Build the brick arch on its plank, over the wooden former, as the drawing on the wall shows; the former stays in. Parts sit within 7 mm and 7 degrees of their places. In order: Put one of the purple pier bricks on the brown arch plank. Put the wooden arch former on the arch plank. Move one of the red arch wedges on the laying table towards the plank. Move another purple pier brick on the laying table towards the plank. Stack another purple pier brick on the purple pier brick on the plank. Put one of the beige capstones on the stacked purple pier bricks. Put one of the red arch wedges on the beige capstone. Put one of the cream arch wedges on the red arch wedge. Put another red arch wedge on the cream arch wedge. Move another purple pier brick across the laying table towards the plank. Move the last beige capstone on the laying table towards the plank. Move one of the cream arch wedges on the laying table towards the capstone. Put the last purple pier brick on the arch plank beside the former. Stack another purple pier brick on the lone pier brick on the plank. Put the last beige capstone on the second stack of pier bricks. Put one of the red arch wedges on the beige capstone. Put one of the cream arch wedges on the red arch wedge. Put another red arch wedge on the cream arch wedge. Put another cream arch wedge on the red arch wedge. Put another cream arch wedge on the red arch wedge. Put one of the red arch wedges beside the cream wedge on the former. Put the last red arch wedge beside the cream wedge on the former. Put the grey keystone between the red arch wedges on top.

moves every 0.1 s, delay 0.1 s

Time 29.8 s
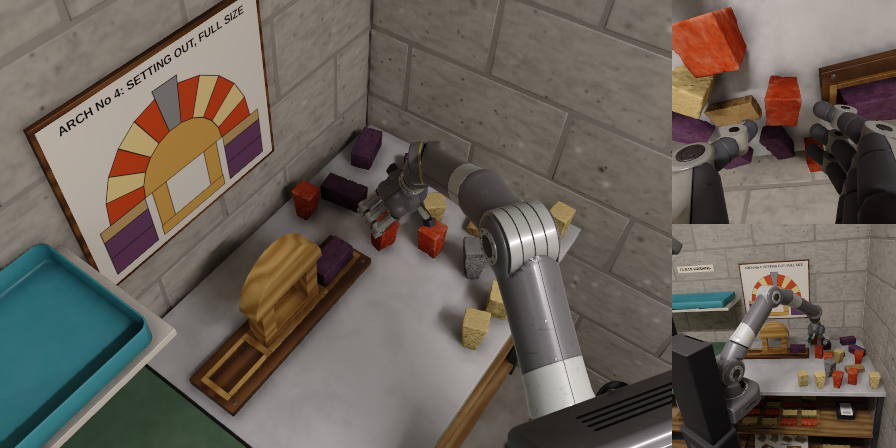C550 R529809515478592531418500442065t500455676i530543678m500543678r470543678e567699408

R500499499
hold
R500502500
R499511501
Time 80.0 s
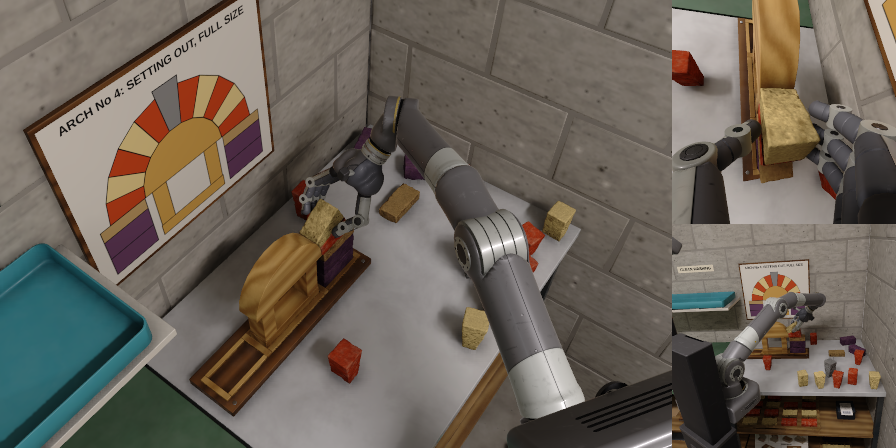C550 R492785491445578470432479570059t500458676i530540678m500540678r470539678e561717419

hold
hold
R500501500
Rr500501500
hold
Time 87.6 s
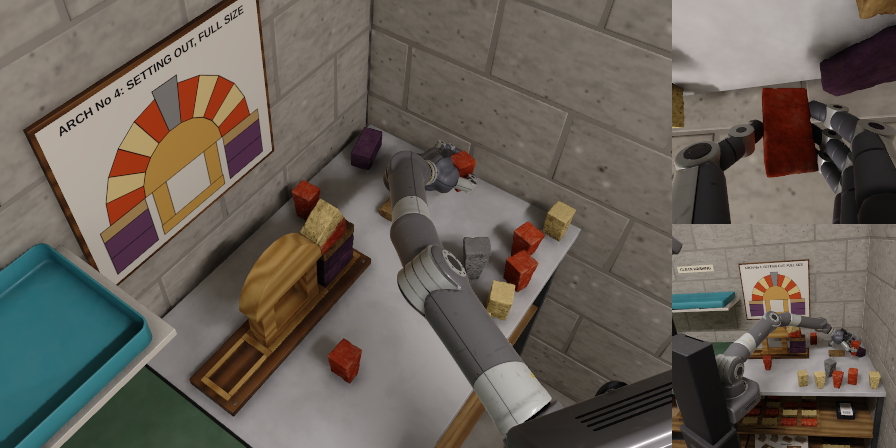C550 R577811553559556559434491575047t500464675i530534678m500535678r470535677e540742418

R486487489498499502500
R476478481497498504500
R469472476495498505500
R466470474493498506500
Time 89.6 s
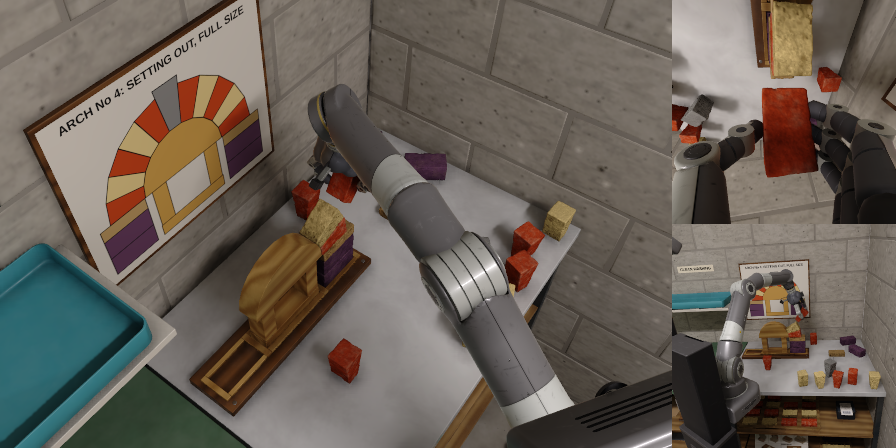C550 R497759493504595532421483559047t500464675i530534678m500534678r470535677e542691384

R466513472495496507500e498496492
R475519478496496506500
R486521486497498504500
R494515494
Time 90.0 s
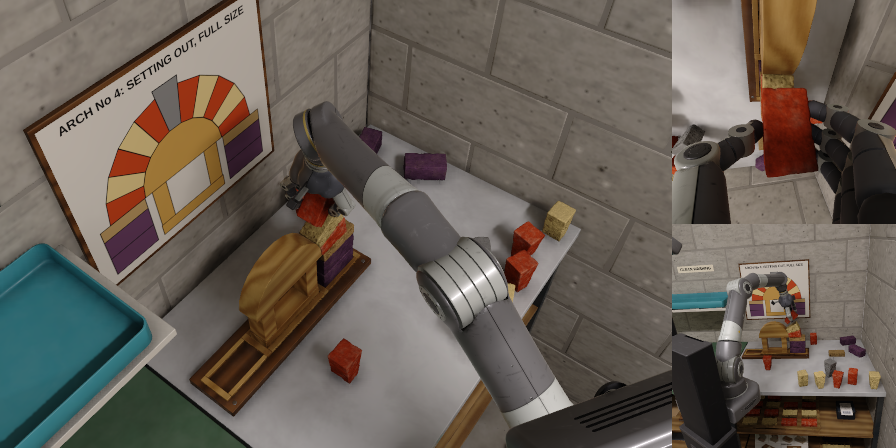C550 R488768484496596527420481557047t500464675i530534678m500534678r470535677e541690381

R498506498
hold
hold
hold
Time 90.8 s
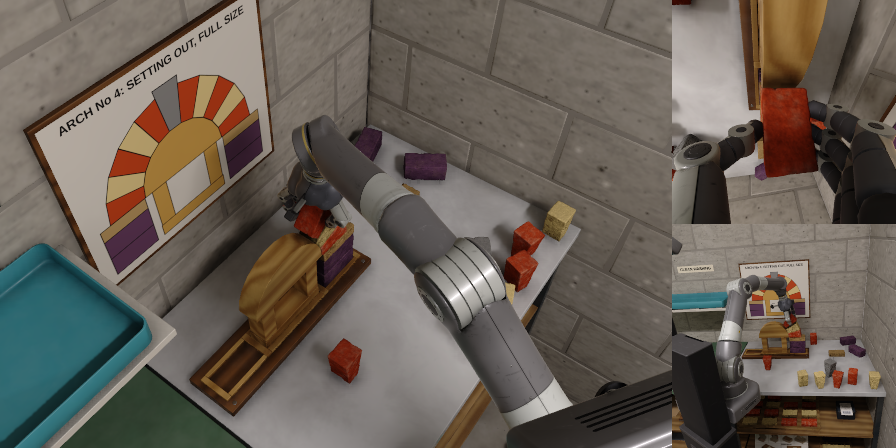C550 R487773484496596527420481557047t500464675i530534678m500534678r470535677e541691382

R500505498
R500504499t500517496i500491498m500491499r500491499
R500502499t500506499i500497500m500497500r500497500
R500501499t500499500i500501500m500501500r500501500
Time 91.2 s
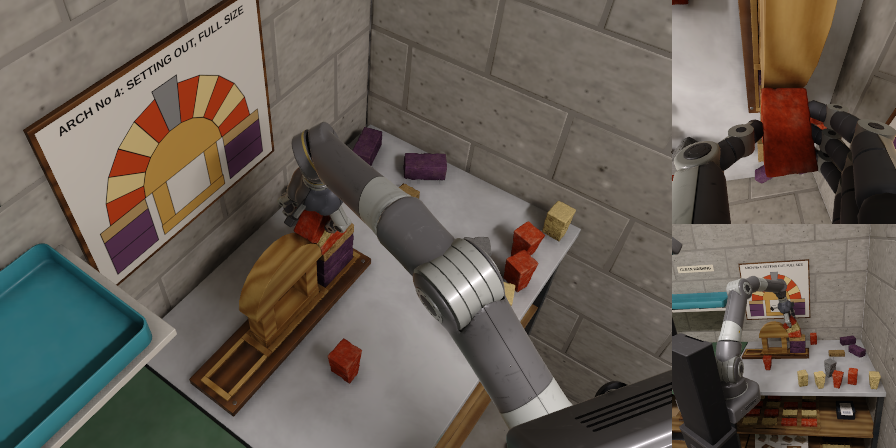C550 R487775484496596527420481557048t500463676i530534678m500535678r470535678e540691382

Rt500498500i500502500m500502500r500502500
Rt500497500i500503500m500503500r500503500
Rt500496500i500504500m500504500r500504500
Rt500492500i500507500m500507500r500507500
Rt500494500
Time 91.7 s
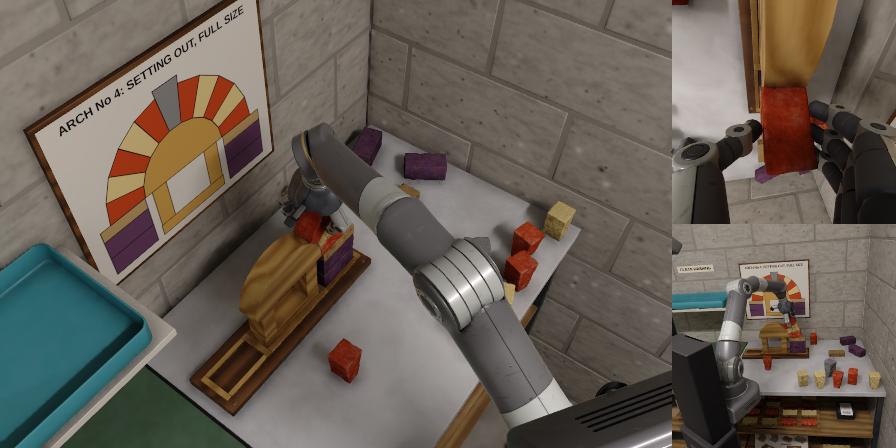C550 R487775484496596527420481557056t500459676i530539678m500539678r470539678e540691382

hold
R500501499i500502500
hold
Rt500499500m500501500
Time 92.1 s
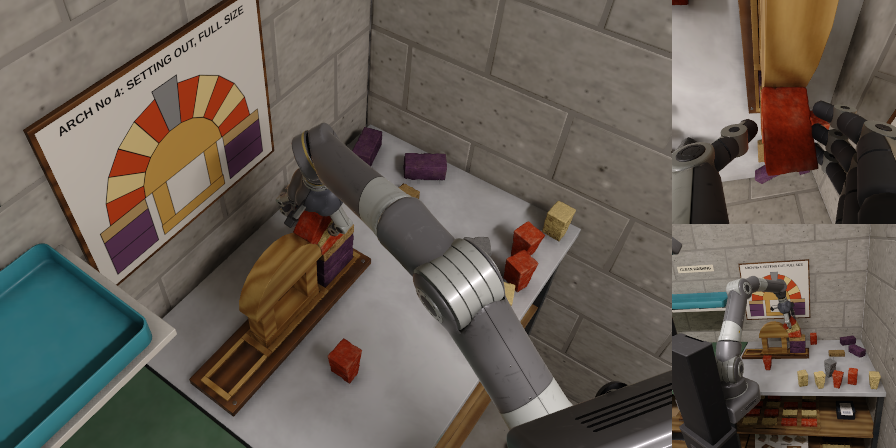C550 R487776483496596527420481557066t500454676i530543678m500544678r470544678e540691381

hold
hold
R500492500
R500482500
R501471500
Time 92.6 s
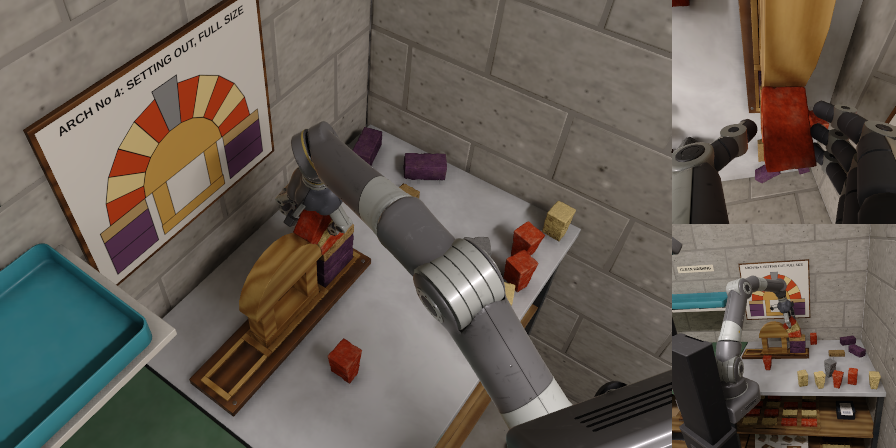C550 R487770483496596527420481557067t500454676i530544678m500544678r470544678e541690381

R502463502500499500500t500496500i500504500m500504500r500504500
R508461509503497499500t500487500i500513500m500512500r500513500
R516466519506496498500t500480500i500520500m500520500r500520500
R524482530508495497500t500478500i500524500m500523500r500523500
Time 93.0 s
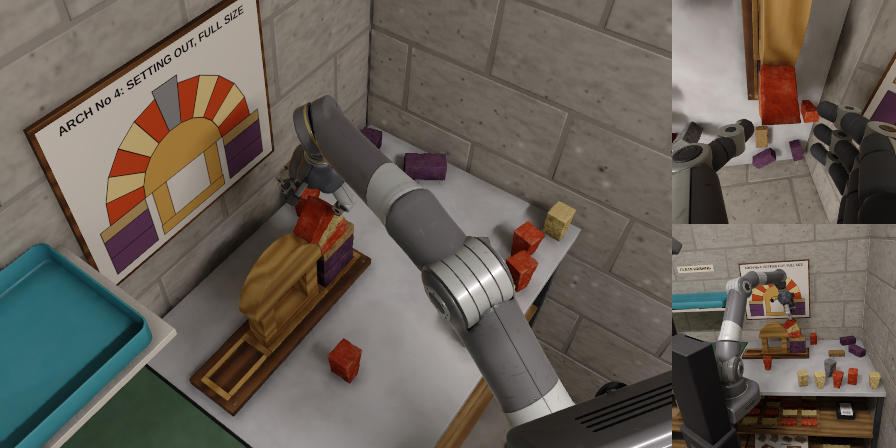C550 R492755489496594533417479551095t500440676i530559679m500559678r470559678e544688381

R530499539510494496500t500481500i500520500m500519500r500519500
R533510542510493496500t500486500m500513500r500513500
R533512541509494497500t500490500
R533514540509495497500
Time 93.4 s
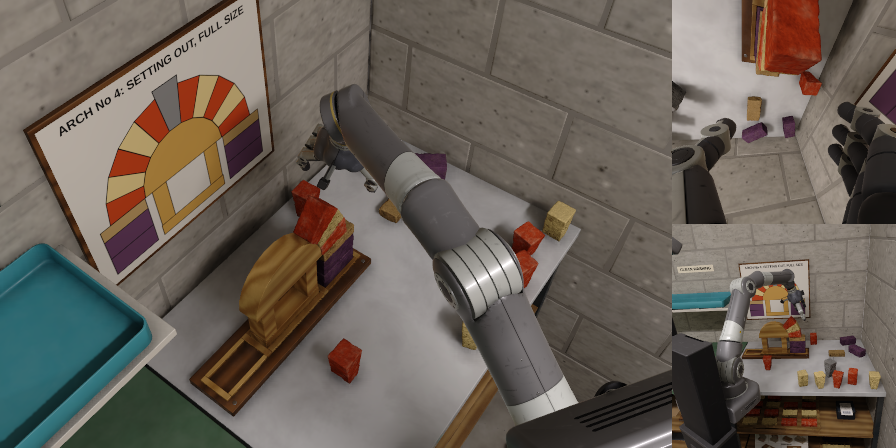C550 R504758505498590543412477542127t500425676i530574679m500575679r470575679e548689386

R532516541509495496500
R531517540509494496500t500499499
R532517540509495496500
R533517540510495496500
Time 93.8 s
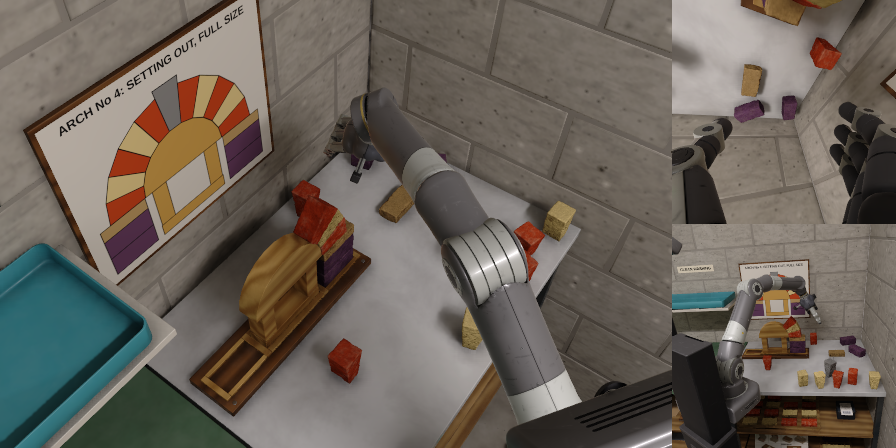C550 R519764524499584554408479531130t500423676i530575679m500576679r470575679e551692393

R532518540509495496500
R531518540509495496500
R532518541509496496500e506517521
R532517540509496496500
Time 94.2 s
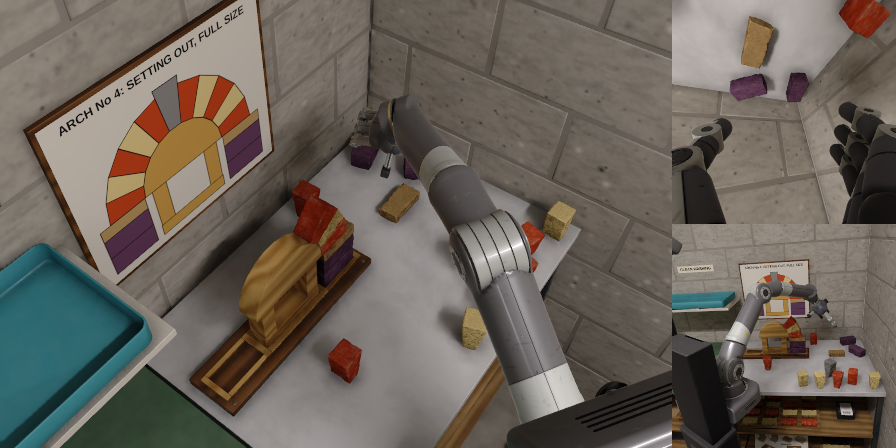C550 R533772542500576564404481522130t500422675i530575679m500576679r470575679e555699403

R532517540509495495500
R532517541509496495500
R532518541509496495500
R530517538508496495500
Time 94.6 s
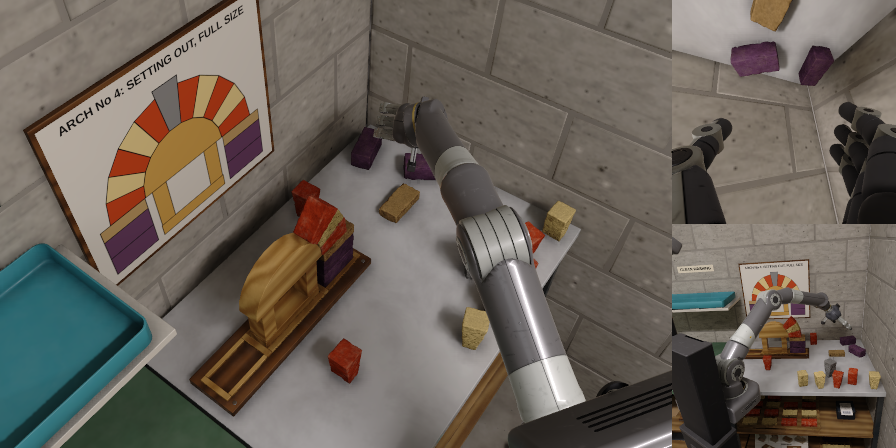C550 R547779560501568573402487514130t500422675i530575679m500576679r470575679e561709414

R528515535507497496500
R523512529506498497500
R517510522505498498500
R509505512
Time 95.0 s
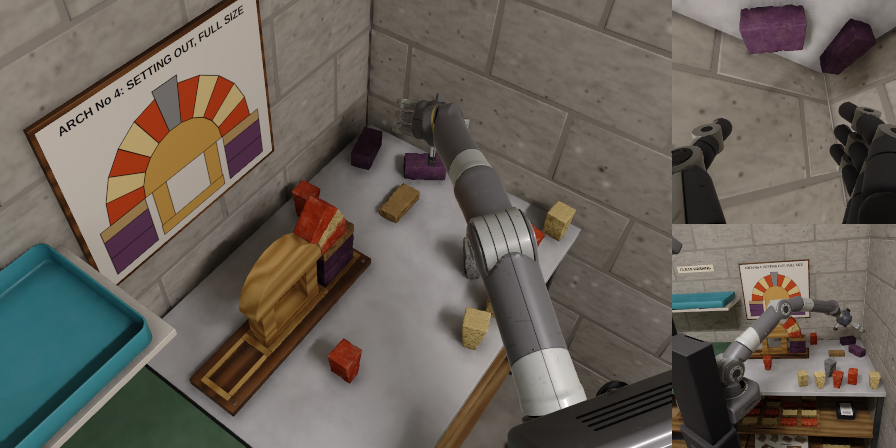C550 R558785573502562579401492509130t500422675i530575679m500576679r470575679e567721422

hold
hold
hold
hold
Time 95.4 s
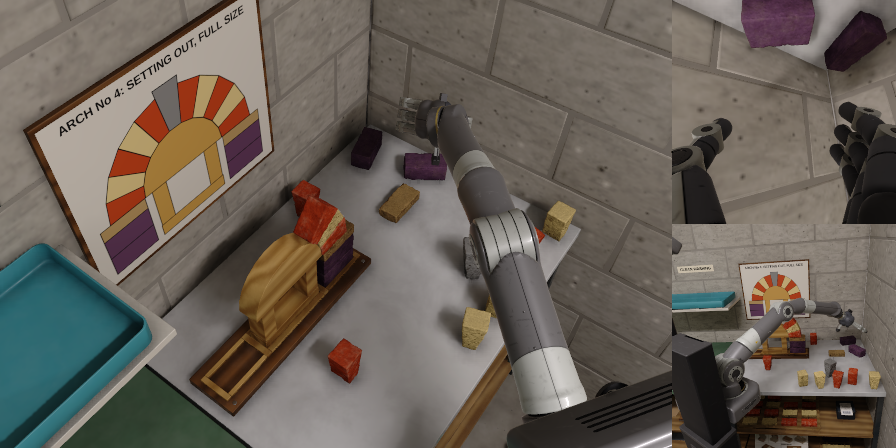C550 R558785574502561579401491509130t500422675i530575679m500576679r470575679e568721423

hold
R499500500
hold
hold
hold
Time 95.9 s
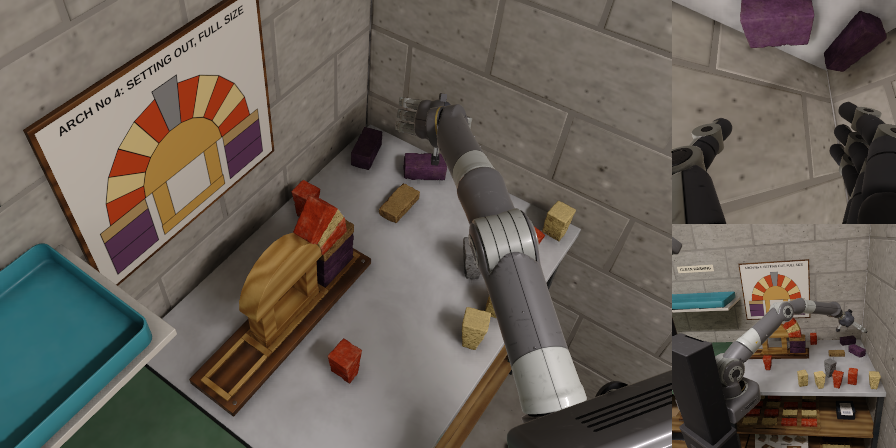C550 R558785574502561579401491509130t500422675i530575679m500576679r470575679e568721423

R500500500
R500504500e499505500
R500510500e499511500
R500517500e500517500
R500521500e500521500
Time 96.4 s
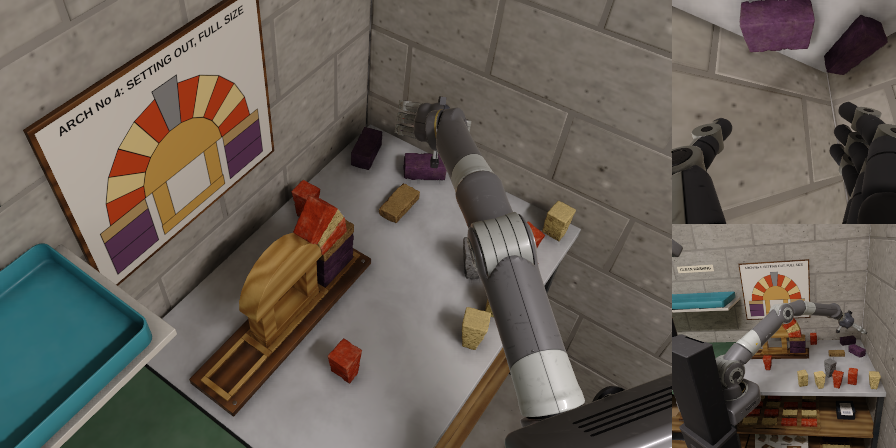C550 R558791574502561579401491509130t500422675i530575679m500576679r470575679e568726423

R500526500e499524501
R500526500e499523501
R500522500e500521500
R501520500e500520500
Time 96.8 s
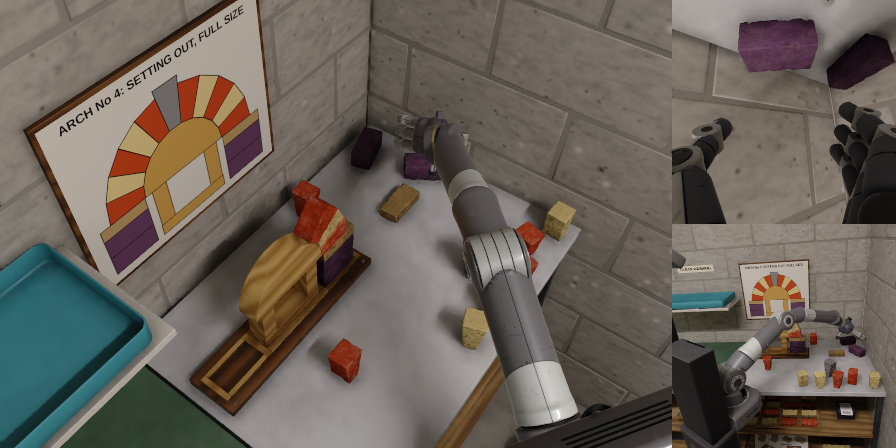C550 R558802574502561579401491509130t500422675i530575679m500576679r470575679e567736423

R501519500e500520500
R500519500e500520500
R500519500e500520500
R500519500e500519500
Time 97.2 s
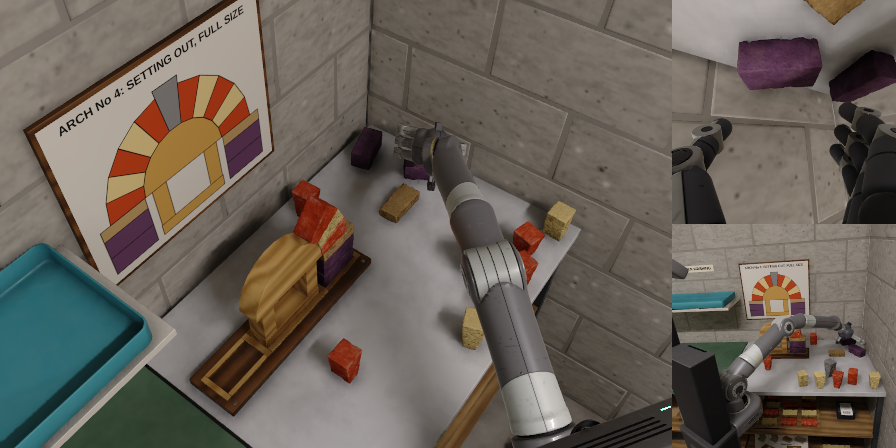C550 R558809574502561579401491509130t500422675i530575679m500576679r470575679e567745423

R500519500e500519500
R500518500e501519500
R500514500e501518499
R500507500e500512499
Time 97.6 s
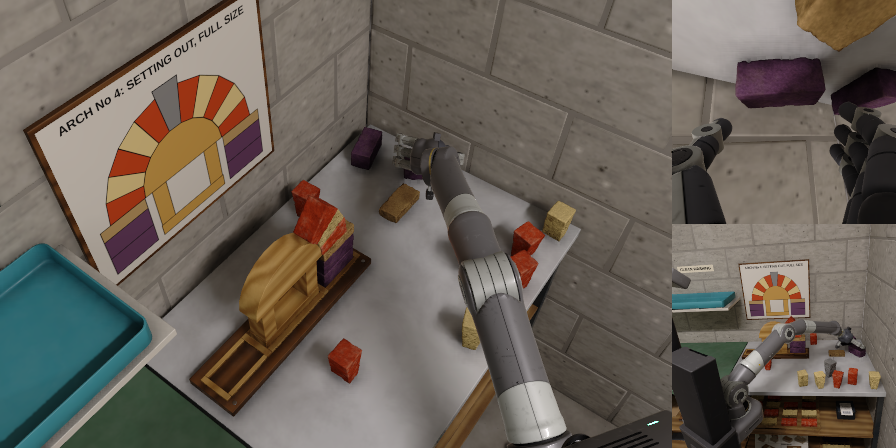C550 R558818574502561579401491509130t500422675i530575679m500576679r470575679e568754423

hold
hold
hold
hold
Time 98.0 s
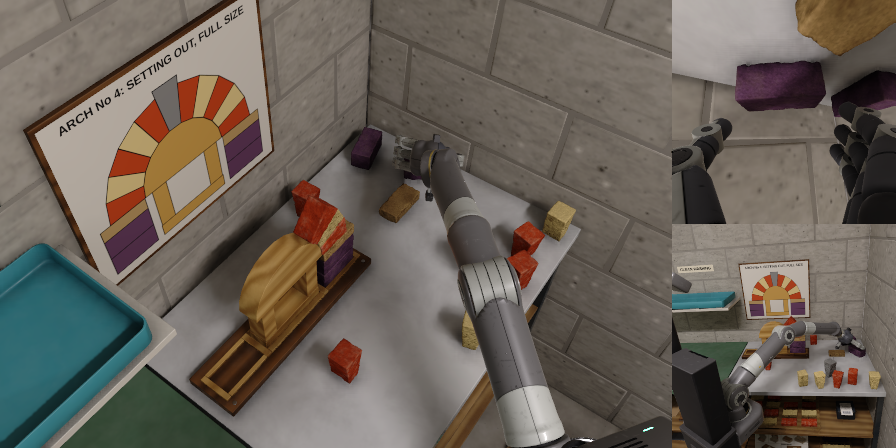C550 R558818574502561579401491509130t500422675i530575679m500576679r470575679e567755423

hold
R500511503
R501521507
R501526510
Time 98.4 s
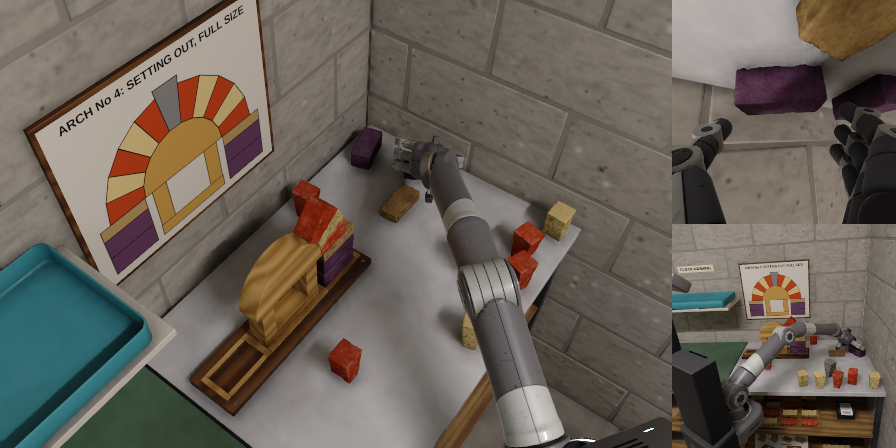C550 R558824576502561579401491509130t500422675i530575679m500576679r470575679e568758425

R501523509t500505500i500497499m500497499r500497499
R500519506t500513500i500490499m500490499r500489499
R500514505i500489500m500489500r500489500
Ri500488500m500488500r500488500
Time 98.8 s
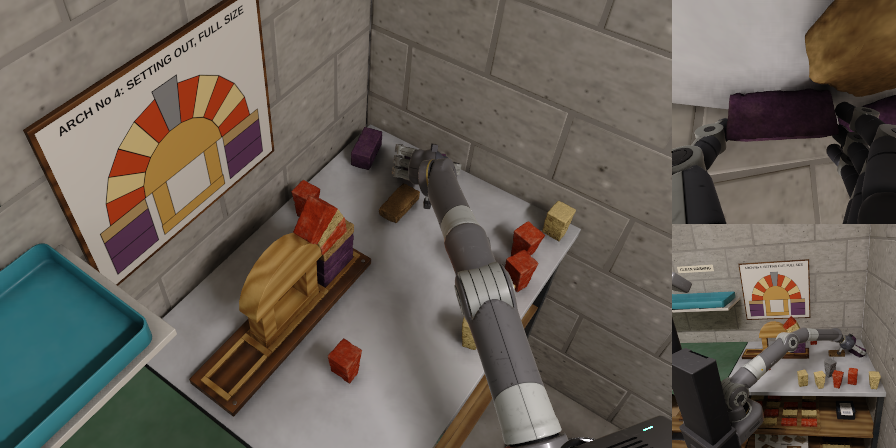C550 R559831579502561579401491509114t500430675i530566678m500567678r470567678e568767428

Rt500497501i500499500m500499500r500499500
R499501500t500505503i500498501m500495501r500498501
R499501500t500517502i500494501m500492501r500495501
R501499500t500523501i500490501m500490501r500490501
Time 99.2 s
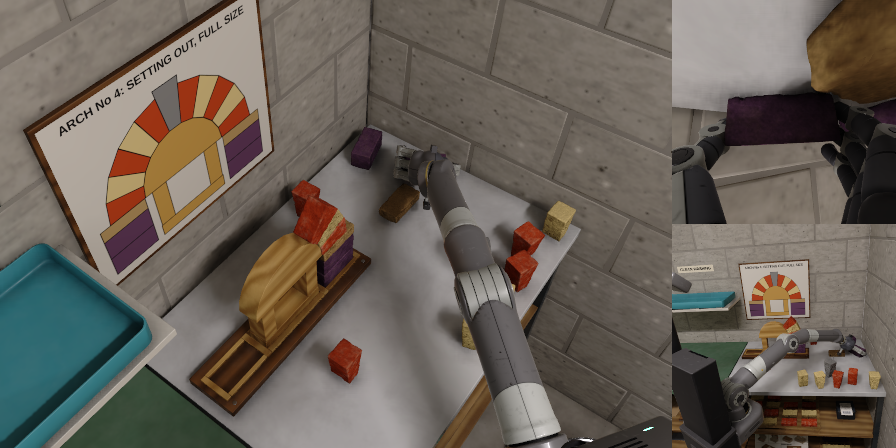C550 R559831579502561579401491509111t500432677i530563679m500566678r470560679e568767428

R500493500m500489501
R499486500t500524499i500484499m500482500r500490499
R498477497i500483499m500480500
R498471492i500482499r500495499
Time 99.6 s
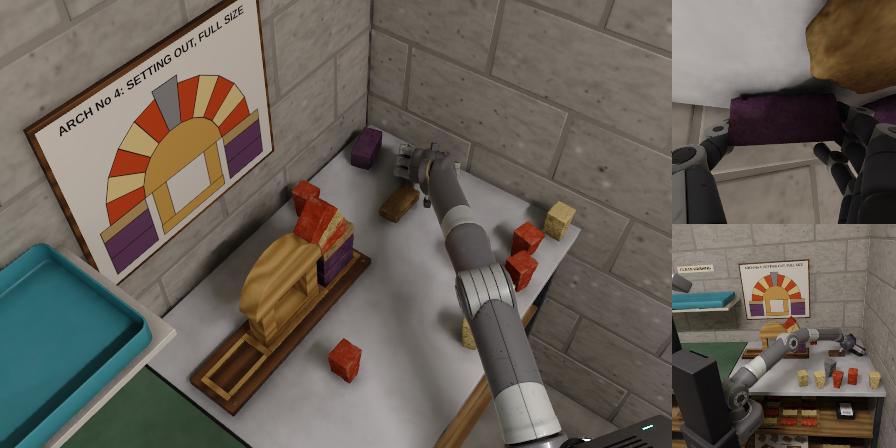C550 R558827578502561579401491509110t500434676i530564678m500567678r470550678e568765427

R497470484500499499500i500482500
R494473477
R493479475
R494486478499499500500t500521500i500483500
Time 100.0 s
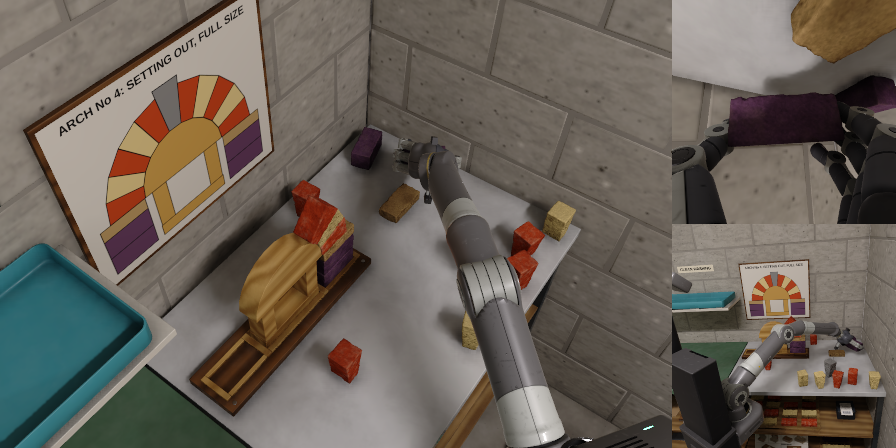C550 R556815569501561579401492507110t500434676i530564678m500567678r470548678e566749420

R497493487
Rt500519500i500484500m500481500r500501500
Rt500518500m500482500
Rr500502500
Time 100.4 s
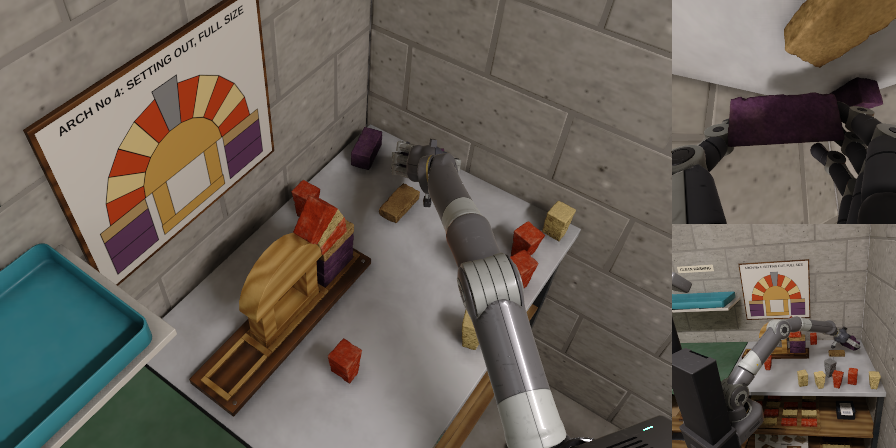C550 R555815567501562579401492507110t500434676i530564678m500567678r470549678e566745417

hold
hold
R500497499
hold
hold
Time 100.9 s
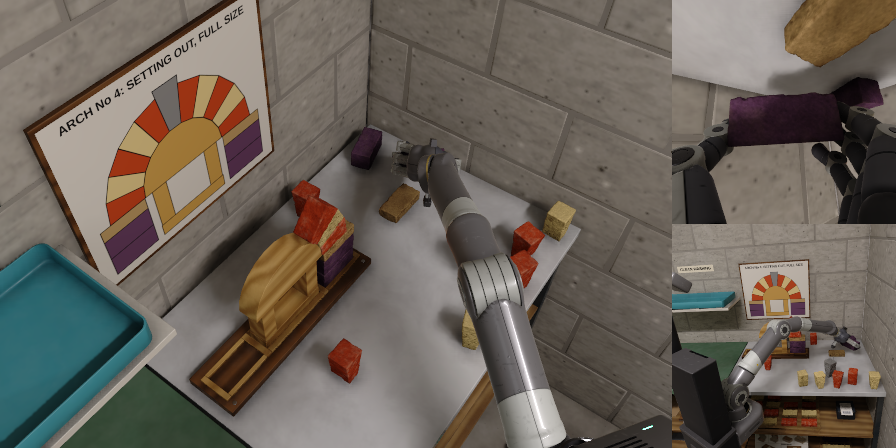C550 R555815567501562579401492507110t500433676i530564678m500567678r470550678e566745417

hold
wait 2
Re507498501
Re511498502
R501497499e511497502
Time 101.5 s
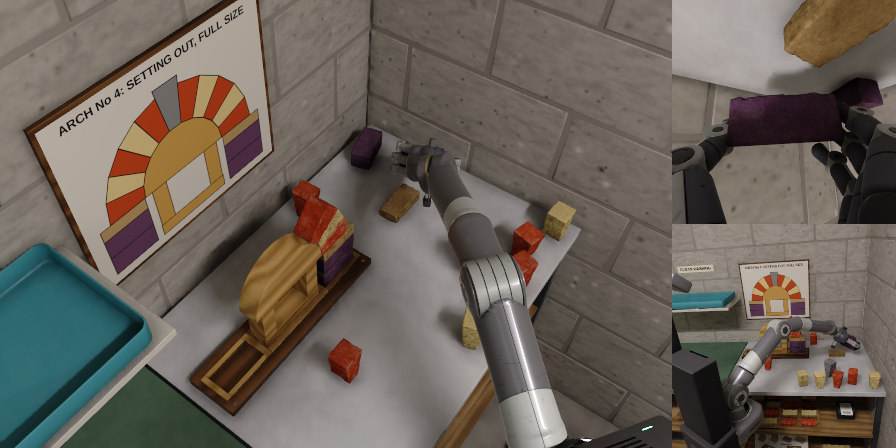C550 R555815567501562579401492507110t500433676i530564678m500567678r470550678e568745418

Re510498502
Re510498502
Re511499502
Re511499502
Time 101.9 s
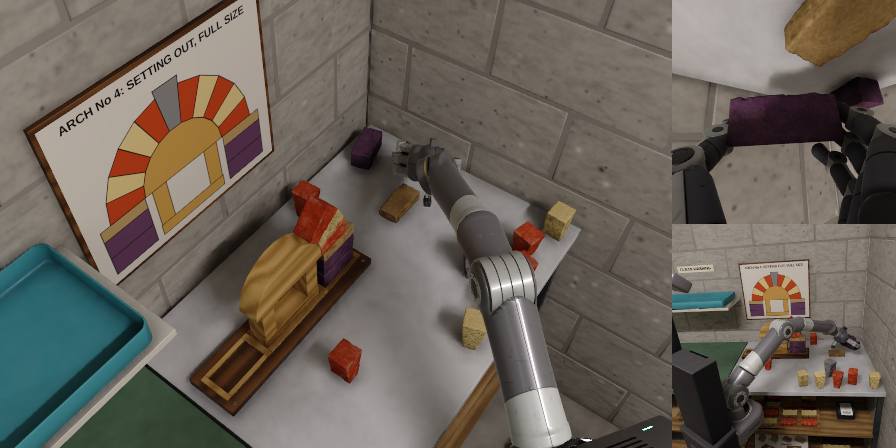C550 R555814567501562579401492507110t500433676i530564678m500567678r470550678e572744419

Re512500503
Re512500503
Re512500503
R500498498e511499502
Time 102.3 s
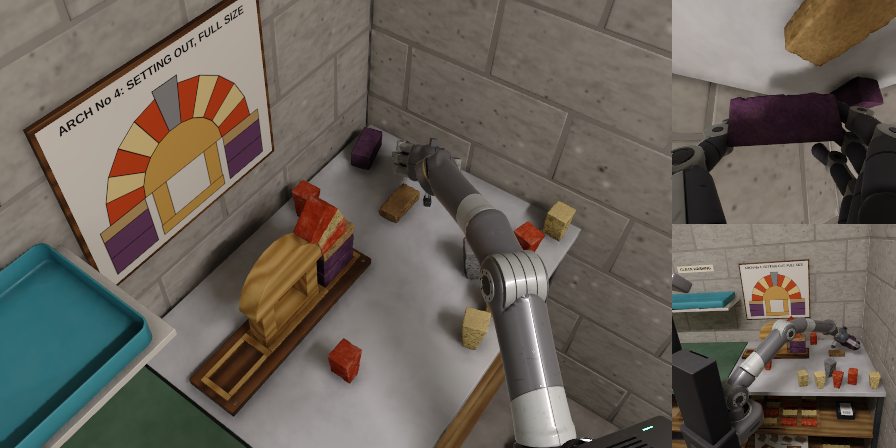C550 R555814567501562579401492507110t500433676i530564678m500567678r470550678e577744420

R497496489e505489494
R493495475e496476484
R488492462500499499500
R487491454500499499500
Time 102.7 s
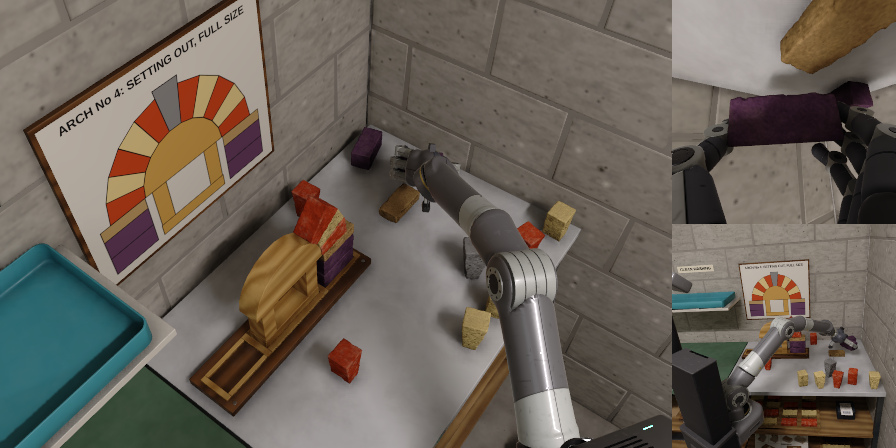C550 R552813557500561579400493506110t500433676i530564678m500567678r470550678e576735413

R488492450500499499500
R488492448499499499500
R487492447499499499500
R487492447499499499500
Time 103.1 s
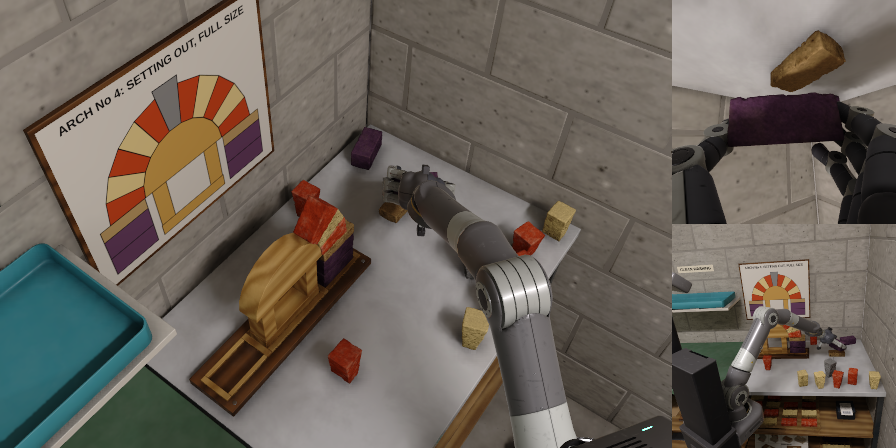C550 R546810535499561579400494504110t500433676i530564678m500567678r470550678e566720395

R486493447500499499500e485476459
R487494448500499499500e494478461
R486494448500499499500e500480462
R485494448500499500500
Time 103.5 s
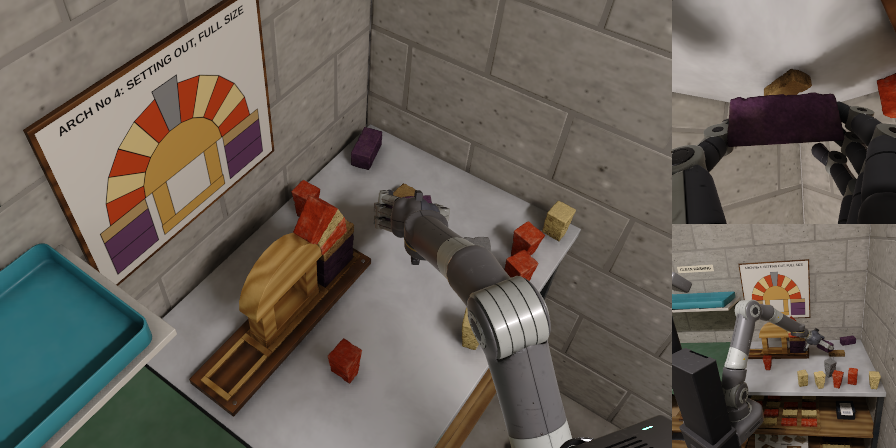C550 R539807509497561579400494501110t500433676i530564678m500567678r470550678e562710377

R483495448500498500500
R482495449
R480495451500499499500
R478495451500498499500
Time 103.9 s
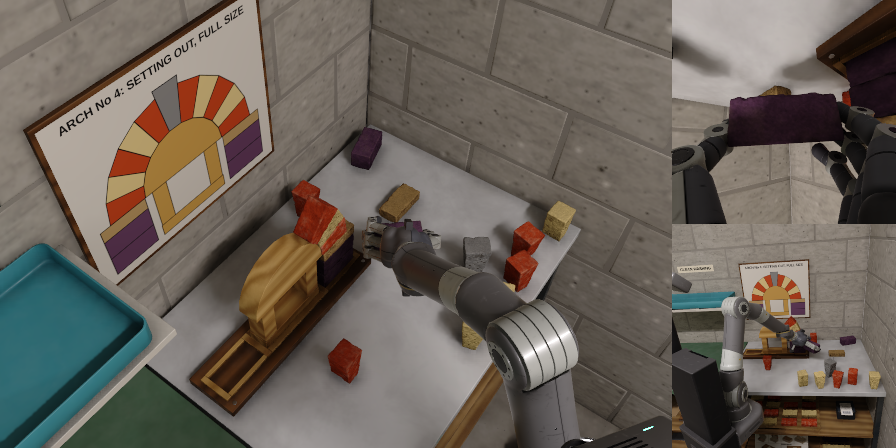C550 R531805489495560580400494498110t500433676i530564678m500567678r470550678e567703362

R477495451
R476495452500499499500
R475495453500498499500
R475495453
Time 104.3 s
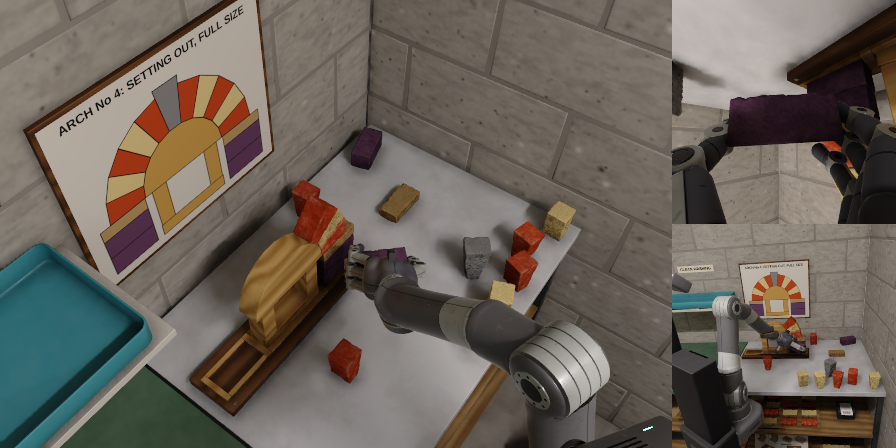C550 R519802466493560580400495495110t500433676i530564678m500567678r470550678e573700352

R475495452500499500500
R474495452500498499500
R474496453
R475497453500499499500
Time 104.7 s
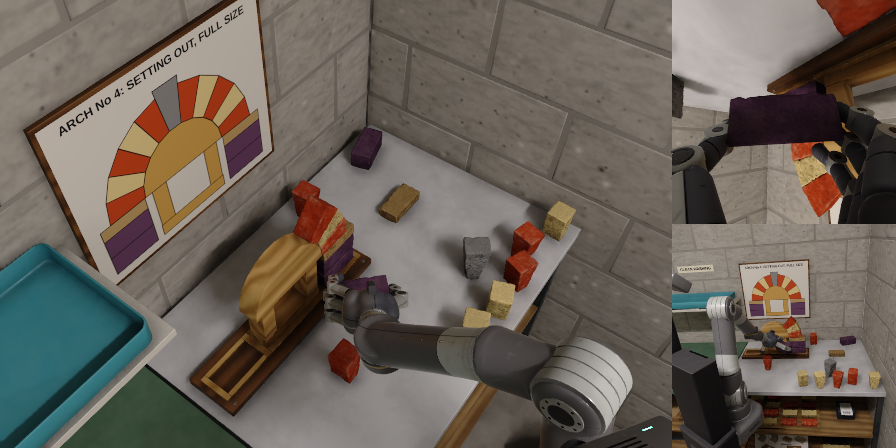C550 R507801445491560580400496492110t500433676i530564678m500567678r470550678e577698346

R474497453500498500500
R474498452500498500500
R475501452
R474504453500499499500
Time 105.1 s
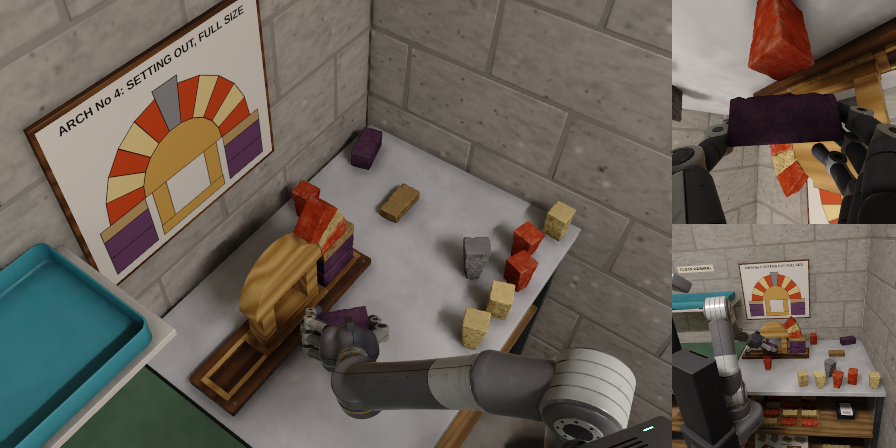C550 R497801426489559580401495490110t500433676i530564678m500567678r470550678e577698342

R474508454500498500500
R475512455500498501500
R477520458500498501500
R479528462499498501500
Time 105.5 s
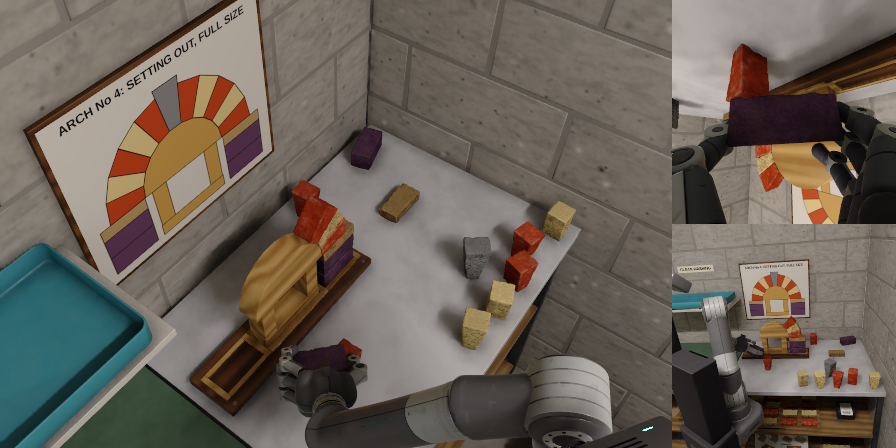C550 R485809404486559580401494487110t500433676i530564678m500567678r470550678e568700341

R483534468499499502500
R487534475499499502500
R493531484e473510496
R497524491499499501500
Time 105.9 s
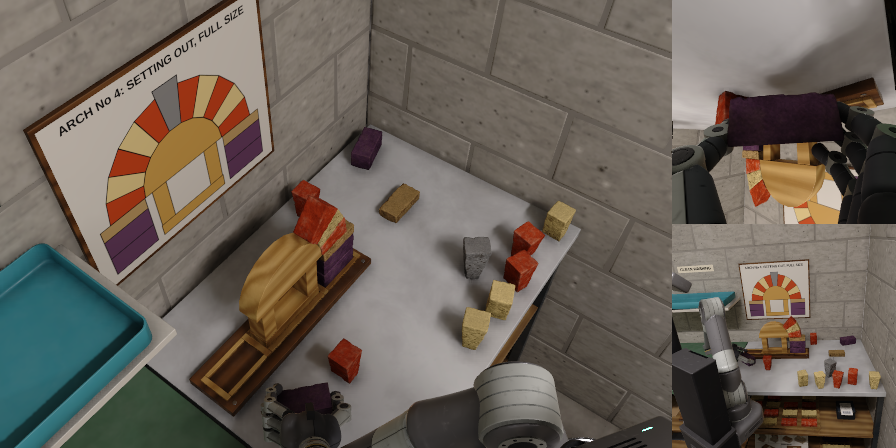C550 R480822395484559579401492486110t500433676i530564678m500567678r470550678e553704341

R499513496
R500503499
hold
hold
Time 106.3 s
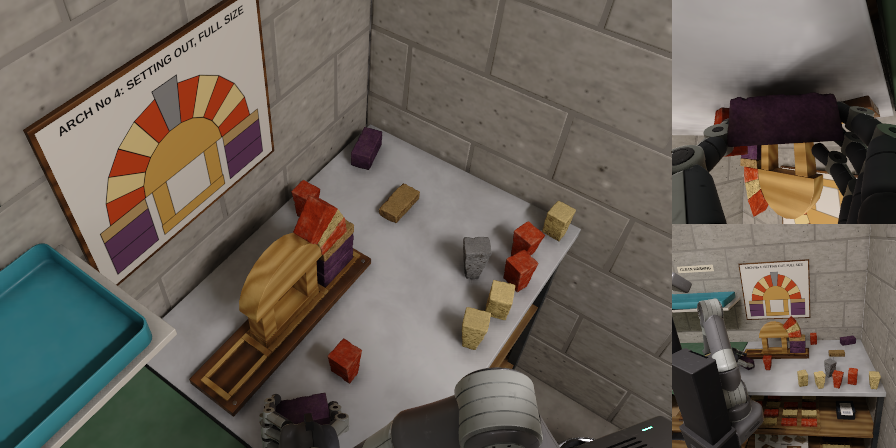C550 R479826394483560579401492485110t500433676i530564678m500567678r470550678e550706340

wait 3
R501499500
hold
Rt500517500
hold
hold
R501502499
R501506499m500483501
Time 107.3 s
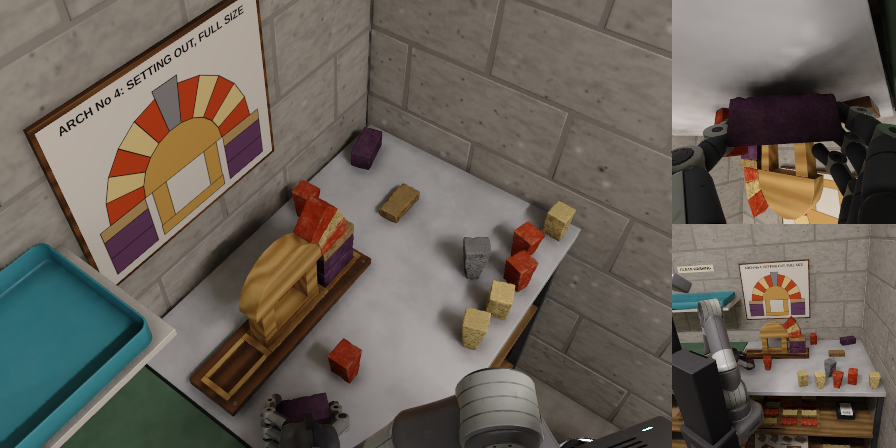C550 R480827395483560579401491485110t500433675i530563678m500566678r470550678e550706340

R500508499
R500507499i500485501m500484501
R500505500
R501505500t500513501i500489501m500488501
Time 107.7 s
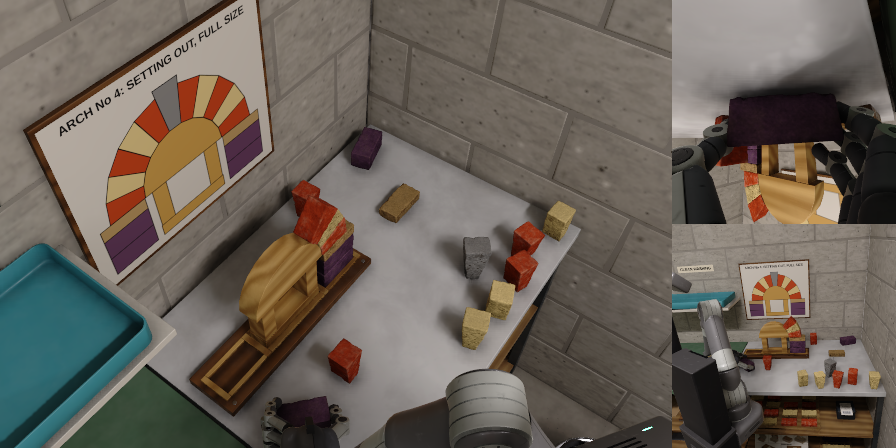C550 R480831395483560579401491485110t500433675i530563678m500567678r470550678e547707341

R501503500t500504500i500496500m500496500
Rt500499500i500501500m500501500r500501500
R500501499t500498500i500502500m500502500r500503500
Rt500497500i500503500m500503500r500504500
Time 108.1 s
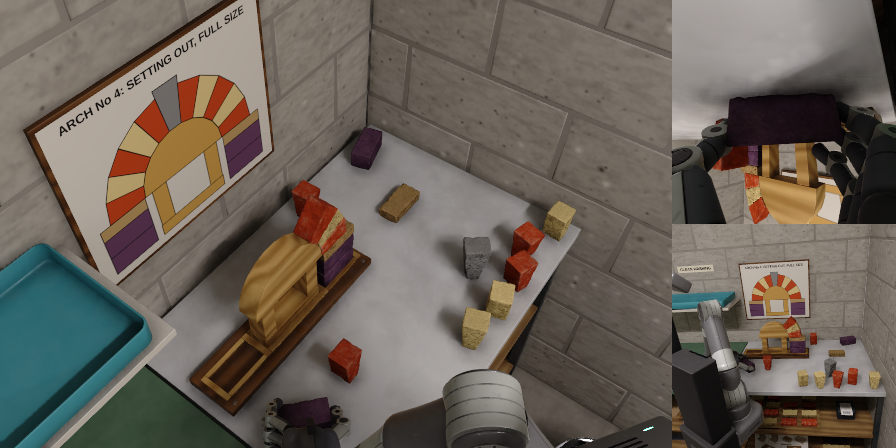C550 R480831395483560579401491486114t500430675i530565678m500568678r470551678e546708341

Rt500497500i500504500m500504500r500505500
Rt500491500i500511500m500511500r500520500
Rt500490500m500509500r500522500
Rt500494501i500506500m500504500
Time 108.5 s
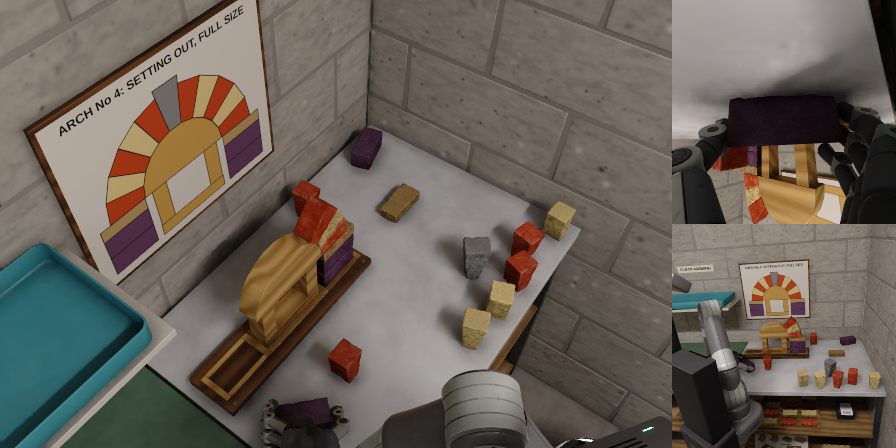C550 R480831394483560579401491485131t500423675i530574679m500577678r470568679e546708341

Rm500498500
Rt500501501
R500496500t500501500
R501488498
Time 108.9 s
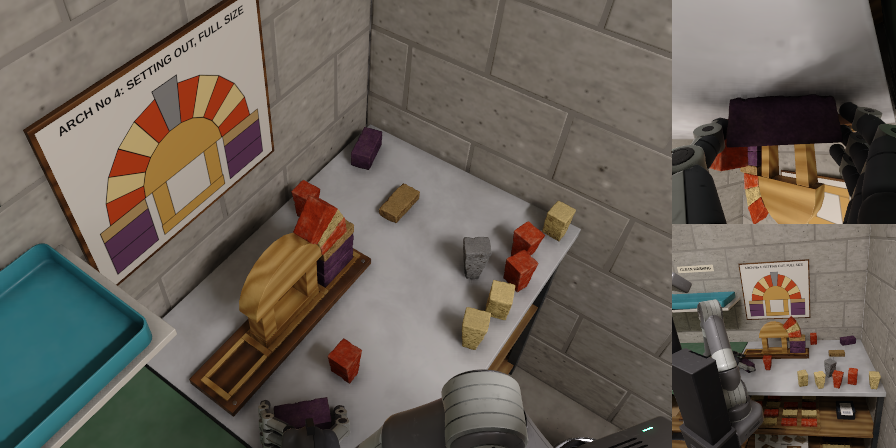C550 R480831394483560579401492485130t500422676i530576679m500576678r470575678e547708341

R502479498499501501500
R505471500497502504500
R509468508495504508500t500501500i500501500r500499500
R515469519493507512500t500505501i500499500m500497501r500497501
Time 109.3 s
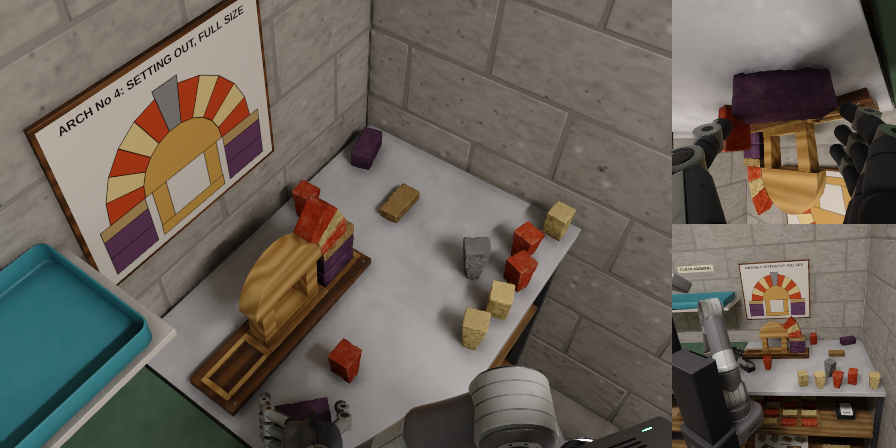C550 R482819395482562577402484489130t500422676i530576679m500576678r470575678e560702340

R520473528491509513500t500501500i500501500m500499500r500499500
R523477532491509513500t500505501i500498500m500497500r500497500
R525480535491510514500t500508502i500495501m500495501r500495501
R525483538490510514500t500500499i500499500m500500499r500501500
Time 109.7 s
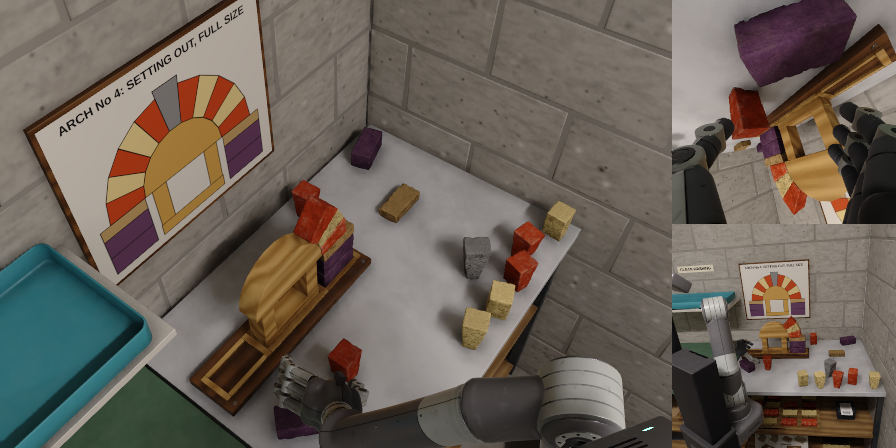C550 R493808411478568570408461509120t500428677i530573679m500571679r470571679e579698340

R525485540490510513500t500499500m500499500r500501500
R525487541491510513500t500496498i500500499m500502499r500503499
R523489541491510513500
R521491542491510512500t500498499r500501500
